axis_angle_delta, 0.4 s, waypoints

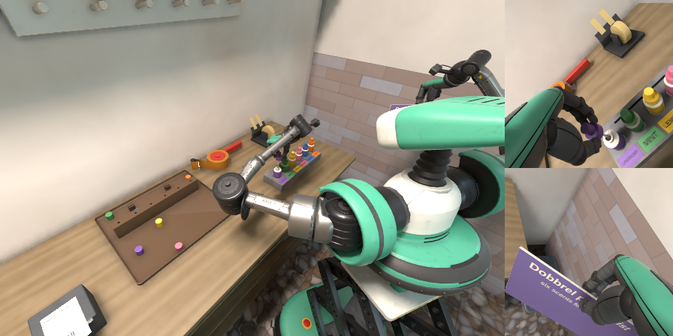R 395 -395 342, 0 0 -100, 94 -33 0, 0, tips 15 39 124, 23 52 126, 5 52 125, -10 43 56, -22 42 51. L 506 161 155, 1 -1 -100, -96 -27 0, 18, tips 15 -29 124, 24 -62 125, 6 -62 125, -10 -43 56, -22 -42 51. Base. Camera -177 538 717, 72 -27 -63, -34 -94 2

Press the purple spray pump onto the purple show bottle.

right position: 0.0 0.0 0.0; thumb: 0.1 1.9 -0.8; index: -0.2 -1.2 -0.5; middle: 0.0 -0.8 -0.4; ring: 0.0 -0.1 0.0; little: 0.0 0.0 0.0
left position: -0.2 -0.1 -4.0; rotation: 0.26 0.68 -0.68 0.1; gripper: 0.4; thumb: 0.2 -2.1 -0.7; index: -0.2 1.1 -0.3; middle: -0.1 1.0 -0.4; ring: 0.0 0.1 0.0; little: 0.0 0.0 0.0
base: 0.0 0.0 0.0
